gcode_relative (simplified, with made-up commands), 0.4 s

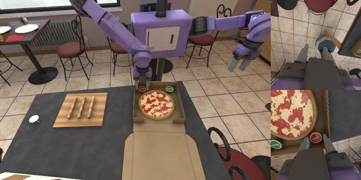R 347 -152 892, 0 0 -100, -16 -99 0, 50. L 405 320 1012, 0 0 -100, 0 -100 0, 50. Base. Camera 908 -246 1455, -69 7 -72, 12 99 -3

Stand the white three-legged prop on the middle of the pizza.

T1 G91 G1 X15.2 Y-69.2 Z38.6
